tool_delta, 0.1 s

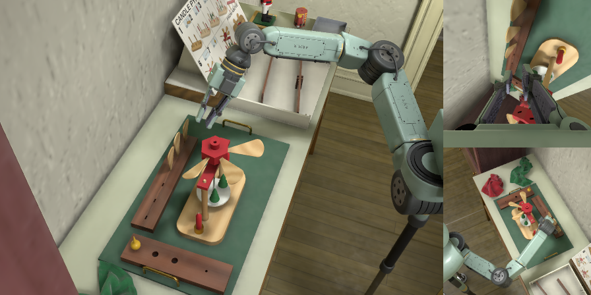R -20 910 918, -45 82 -35, 89 46 -6, 19. Base. Camera 1910, 2 75 66, 100 -3 0

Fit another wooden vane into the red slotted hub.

R513482530491499514500 B500500500
